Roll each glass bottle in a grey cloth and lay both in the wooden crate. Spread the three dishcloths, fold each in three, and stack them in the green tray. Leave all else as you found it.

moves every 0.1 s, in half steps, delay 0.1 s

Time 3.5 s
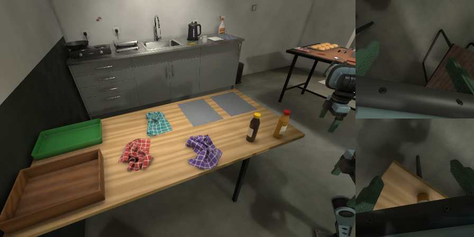C536 R683639417501600500471500404110e723597481 L638641333499600500470500404110e644598257

hold
R497486503501502502500 L496478499501500504500
R491464510502504509500 L488446499503498513500
R487448513504504511500 L482424498504498517500
R486446515505504512500 L480418497506498520500
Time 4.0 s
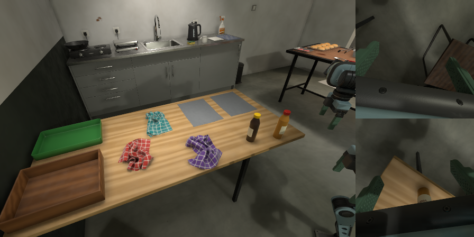C536 R681634418497600501469500405110e724595481 L636633333493600501471499404110e644595256

R484446515505506512500 L480418497506498520500
R484446517505506514500 L480420497504496517500e513458497
R486446517505506514500 L480418497504496517500e515456499
R486446515505506512500 L480418497506498520500e515460499
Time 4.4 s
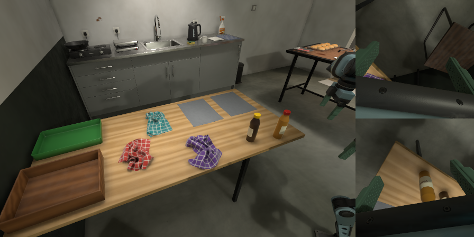C536 R678622421488599505466501406110e725591481 L632616332480598505473499404110e647587256

R486446515505504512500 L482418498506498520500
R484446515505504512500e508472494 L480418497506498520500
R486446517505506512500 L480418497504498519500
R486446515505506512500 L482418498504498517500
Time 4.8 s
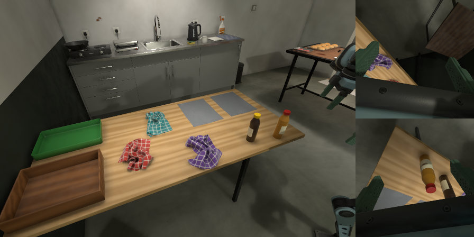C536 R675611425479597510462501408110e726585480 L628598332465593508475499403110e650579256

R486446515505504514500 L482418498506498518500
R486446515505504514500 L480418497506498520500e517464506
R486446515504506511500 L480418497506496520500e519462509
R486446517505506512500 L482418498506496520500e518464510
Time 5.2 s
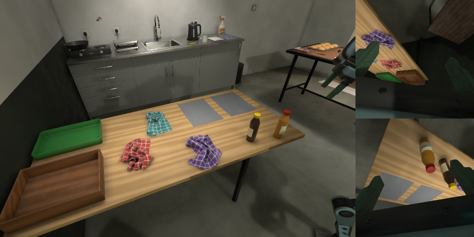C536 R671597429470594515458501409110e727579478 L624577331451587511477500403110e654570258

R484446517505506512500 L480418497504498519500
R484446515505506514500 L480416497504498519500
R489460512504504509500 L486438499505498515500
R497482505 L494472499
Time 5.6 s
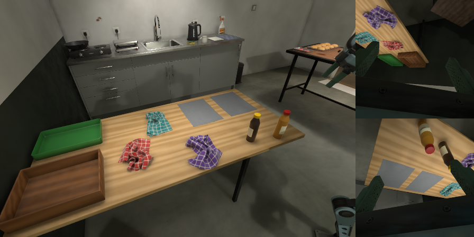C536 R668588431463591519454500411110e727576476 L620562330441580513479500402110e656564261

L498496500
hold
hold
R500500500
B499498501
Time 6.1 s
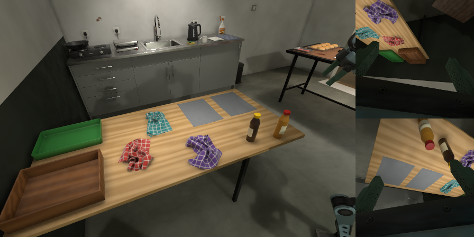C536 R668586432463591519454500411110e727575476 L620560331440579513479500402110e657563261

B499495503
B499493504
B498491505
B497489506
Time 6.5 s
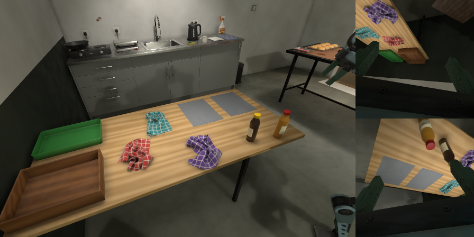C536 R668586433463591519455500411110e727575477 L621560331440579513480500402110e658563262

B497487507
B497485509
B497483510
B496480511
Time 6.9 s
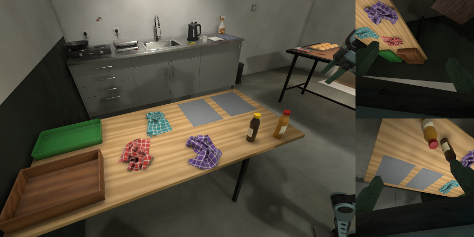C536 R669586436462591518457500410110e727575481 L624560333439579511482500402110e663563265

B495478512
B495477513
B495475514
B494474515
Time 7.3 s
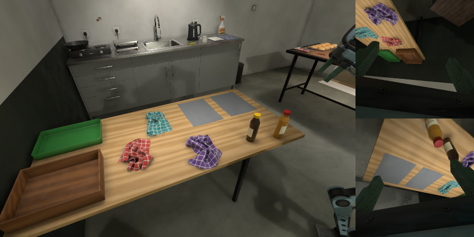C536 R671586441462591517460500408110e726575488 L629560337439579509486500401110e670563269

B494472516
B494470517
B494468517
B493467518
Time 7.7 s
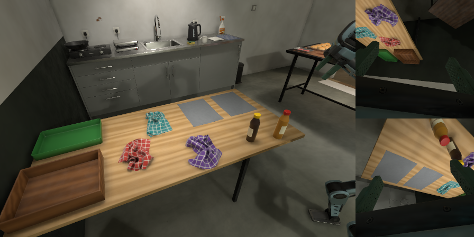C536 R672586448461591515465500406110e725575497 L636560342439579506491500400110e679563276

B493466519
B493465520
B492464520
B492463521
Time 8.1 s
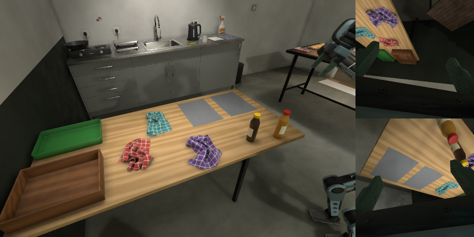C536 R673586456460591513470500404110e723575508 L643560348438579502496500400110e690563285

B492462522
B492461522
B492460522
B492460522
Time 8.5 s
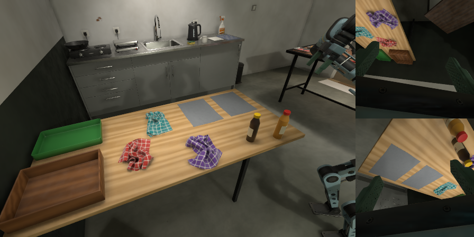C536 R673586465459591510477500403110e721575521 L651560355438579498503500400110e702563295

B492460523
B492459523
B492459523
B492459523
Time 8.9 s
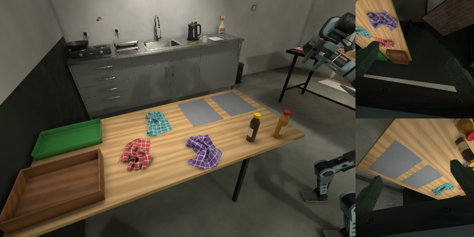C536 R673586475459591507484500401110e717575533 L658560364439579494510500400110e713563308

B492459523
B491459523
B491460523
B492460522
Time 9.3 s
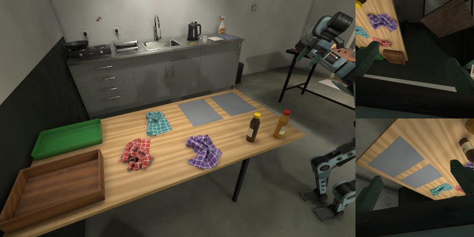C536 R673586486458591504491500400110e710575549 L666560374439579489518500402110e727563324

B492461522
B492461522
B492462521
B493463521
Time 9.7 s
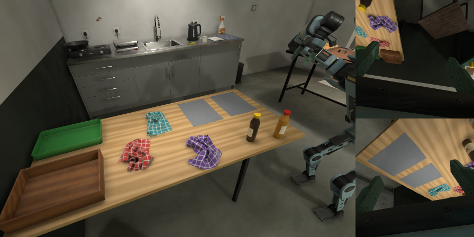C536 R671586494458591502497500400110e706575558 L672560382440579486523500403110e734563334

B493464520
B493465520
B493467519
B493468518
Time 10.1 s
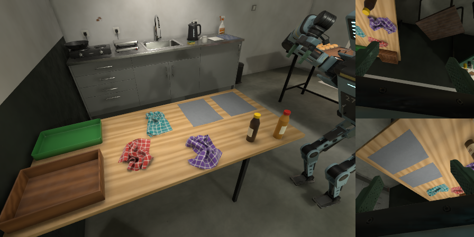C536 R670586503458591499503500400110e700575568 L676560391441579482529500404110e742563346

B493469517
B494471516
B495472515
B495474515
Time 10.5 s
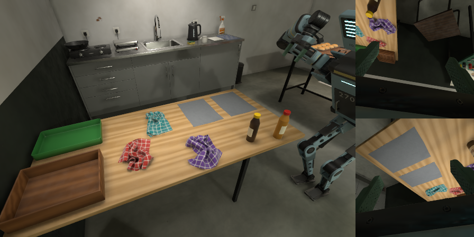C536 R668586510458591497508500400110e695575577 L681560398442579479534500406110e748563358

B495476514
B495478513
B495479511
B496481510
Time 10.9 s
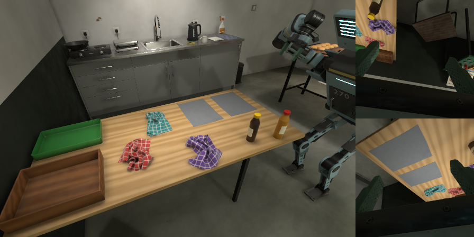C536 R666586515458591495512500401110e690575584 L683560404443579477538500407110e753563367

B496484509
B497486509
B498488507
B498490506
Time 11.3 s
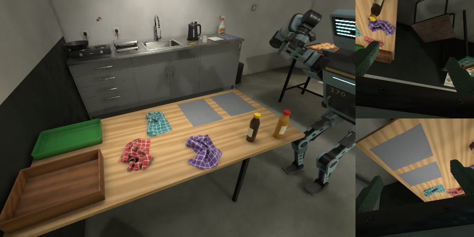C536 R665586519459591494515500401110e686575589 L685560408444579475541500409110e756563374

B498492504
B498494503
B499496502
hold
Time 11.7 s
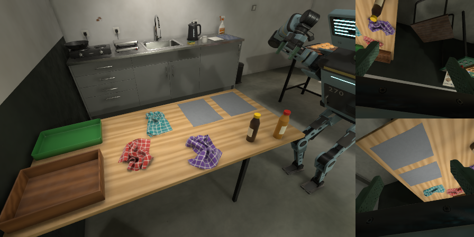C536 R664586520459591493516500401110e686575591 L686560410444579474541500409110e757563376

B500499501
B500497501
B500494502
B499492503
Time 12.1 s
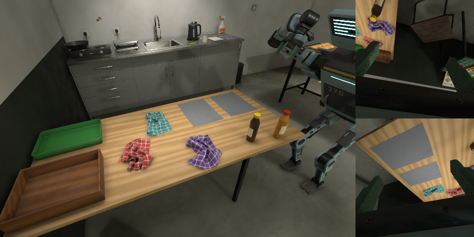C536 R664586520459591493516500401110e685575591 L686561410444579474542500409110e757563377

B499490504
B499487505
B499485506
B498483507
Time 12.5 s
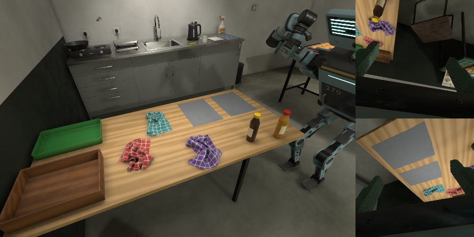C536 R663586524459591493518500402110e683575594 L686560414444579474543500410110e757563381

B498482507
B498479508
B498477509
B498475510
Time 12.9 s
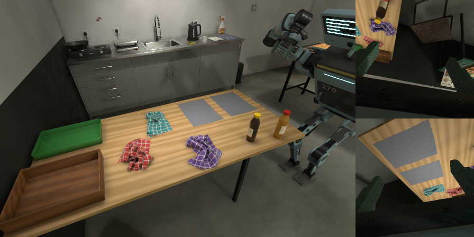C536 R660586529459591492520500402110e679575599 L686560420445579472545500411110e758563388

B498474511
B498472511
B498470512
B497469512
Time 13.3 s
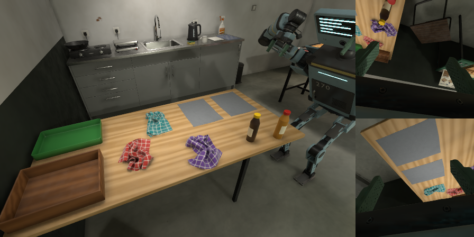C536 R656586536459591491523500403110e673575607 L685560428446579471548500412110e759563398

B497467513
B497466514
B497465514
B497464514
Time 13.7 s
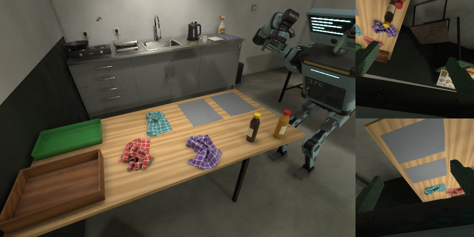C536 R651586544460591489527500404110e665575616 L685560437447579468551500414110e759563410

B497462515
B497461516
B497461516
B497461515
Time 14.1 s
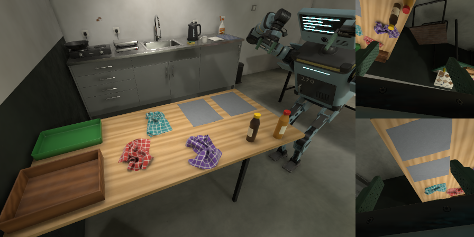C536 R645586554460591487531500405110e656575626 L683560449448579466555500417110e759563425

B497460516
B497459516
B497459516
B497459516
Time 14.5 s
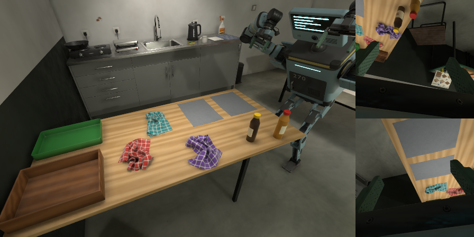C536 R638586564461591485536500407110e645575636 L681560460450579464559500419110e758563440

B497459516
B497459516
B497460516
B497461516
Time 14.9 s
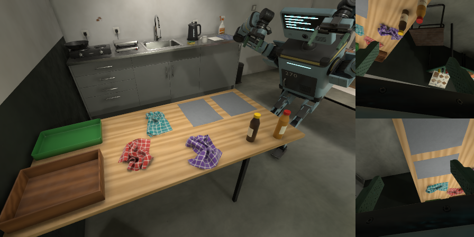C536 R630586573462591483540500409110e634575646 L678560472452579461563500422110e756563455

B497461516
B497461516
B497462515
B497463514
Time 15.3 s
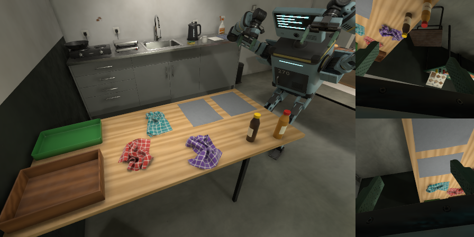C536 R622586582462591482545500411110e623575654 L675560483454579459567500425110e754563470

B497465514
B497466514
B497467513
B497468513
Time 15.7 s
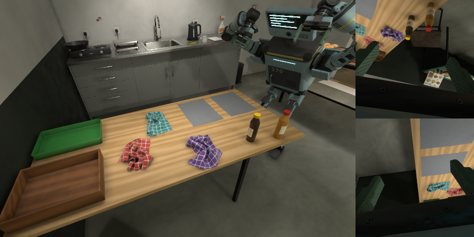C536 R615586589463591480549500413110e612575662 L672560493456579457570500428110e751563484

B498470512
B498471511
B498473511
B498475510
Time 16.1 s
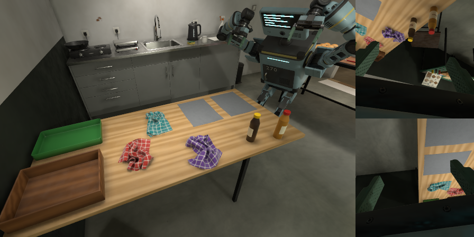C536 R608586595464591479552500414110e603575668 L669560501457579456572500431110e748563495

B498477509
B498478508
B498480508
B498483507
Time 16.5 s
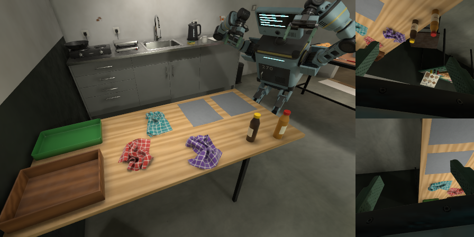C536 R603586600465591478554500416110e595575673 L666560508458579454574500433110e745563504

B499485506
B499487505
B499489505
B499492504
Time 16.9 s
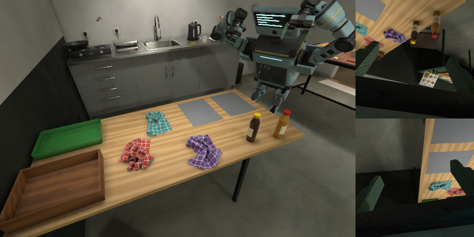C536 R600586603465591477555500417110e591575676 L665560511459579454575500434110e744563510

B499494502
B500496501
hold
hold
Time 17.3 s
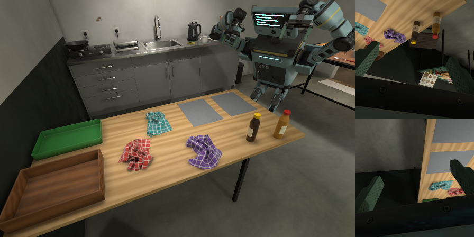C536 R599586604465591477556500417110e588575677 L664560513460579453576500435110e743563512

hold
hold
hold
hold
hold
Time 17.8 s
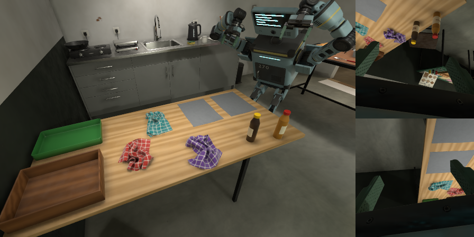C536 R599586604465591477556500417110e588575677 L664560513460579453576500435110e743563512

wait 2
B500498502
B501495505
B501491508
B501488510
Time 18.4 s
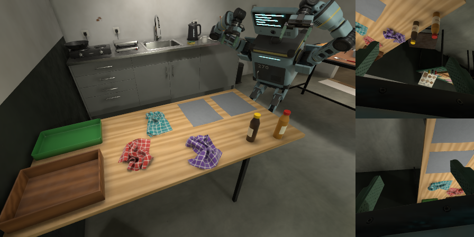C536 R598586603465591477557500418110e587575676 L665560513460579453576500435110e743563513

B501486513
B502484515
B502481517
B502478520
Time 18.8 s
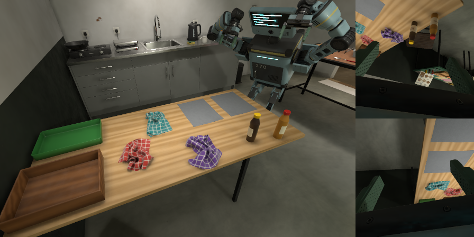C536 R595586603466591475560500420110e582575675 L665560515462579451579500438110e743563517

B503476522
B503473524
B504471526
B504470528
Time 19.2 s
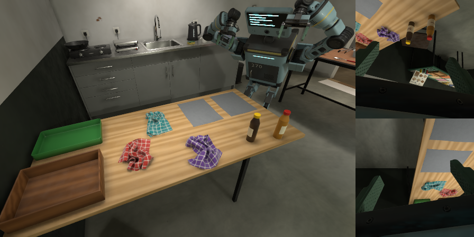C536 R589586601468591473565500424110e571575673 L665560518465579449583500444110e743563526

B504468530
B504466531
B504464533
B505463534
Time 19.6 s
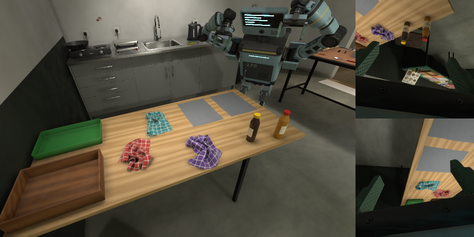C536 R582586598471591470572500431110e558575667 L665560522470579446588500452110e742563536

B505463535
B505462535
B505461536
B505460536
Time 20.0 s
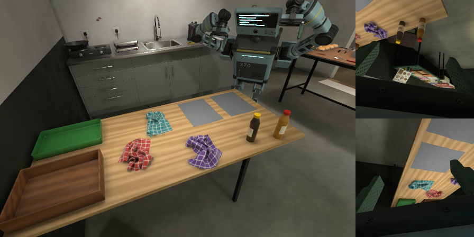C536 R573586592474591467580500440110e539575658 L664560527477579443593500463110e739563552

B505460536
B505460536
B505460537
B505461536
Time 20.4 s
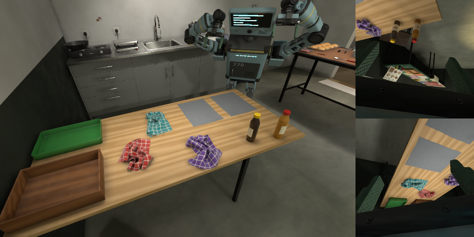C536 R565586588478591465585500448110e528575651 L663560532482579441596500472110e735563562

B505462535
B505463534
B505464534
B504465533
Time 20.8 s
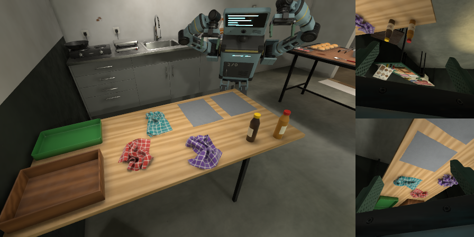C536 R559586581482591462590500457110e514575640 L661560536489579439598500482110e730563574

B504466531
B504468529
B504469527
B503472525
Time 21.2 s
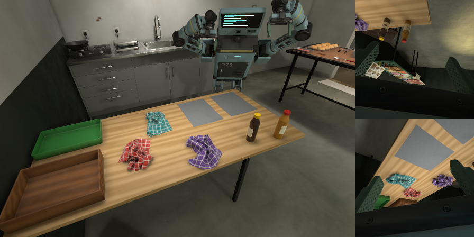C536 R553586576485591461594500465110e503575630 L659560540494579438600500491110e725563584

B503474524
B503476522
B502479520
B502481517
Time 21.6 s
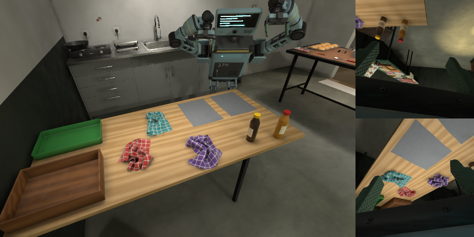C536 R549586571488591460596500472110e496575621 L658560543499579438600500498110e719563592

B502484515
B501487512
B501490510
B501492507
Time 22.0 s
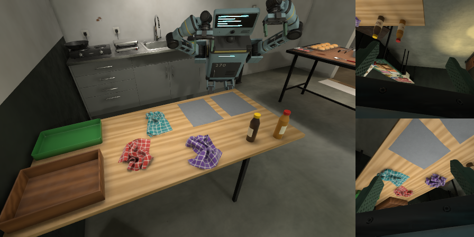C536 R547587568490591460597500476110e491575615 L657560544501579438600500502110e716563596

B501495504
hold
B502497503
B505491507
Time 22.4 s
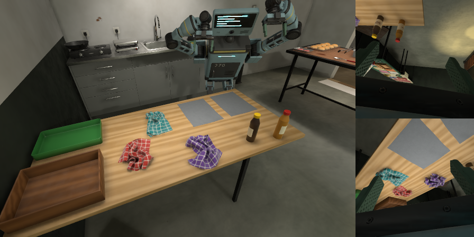C536 R546586567490591459597500477110e490575613 L656560545502579438600500503110e715563598

B509484512
B514478516
B517473519
B519470522
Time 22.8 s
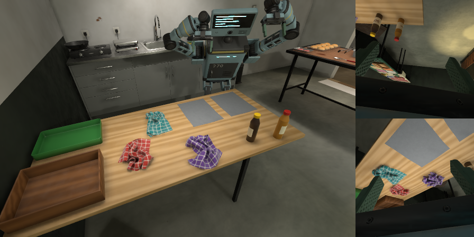C536 R543586560492591459598500481110e486575606 L654560542504579438600500507110e711563598

B521468525
B523466526
B522465526
B521467525
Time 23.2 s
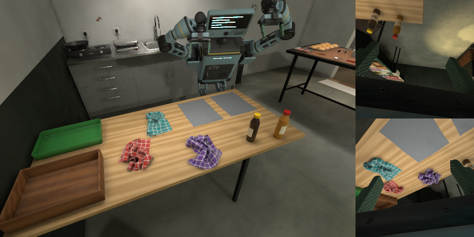C536 R538586547495591458599500488110e477575589 L650560537509579439599500515110e703563596

B520470523
B518473520
B514477517
B511483513
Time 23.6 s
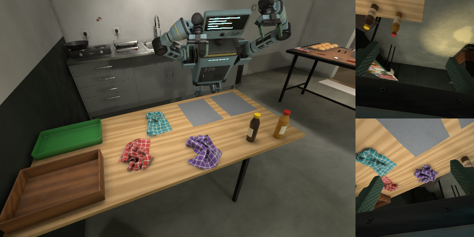C536 R533587534498591458600500495110e470575571 L646561532513579440598500521110e694563595

B507489509
hold
B500499501
hold
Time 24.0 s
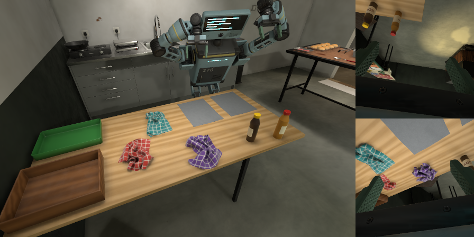C536 R532587530499591458600500497110e467575564 L644561530515579440597500524110e691563594

B501498501
B502497502
B503496503
B503496503
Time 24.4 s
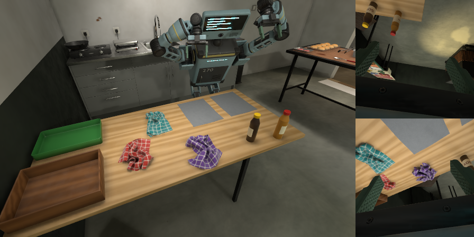C536 R532586529499591458600500498110e467575564 L644560530515579440597500524110e691563594

B503495504
B504494504
B504493505
B504493505
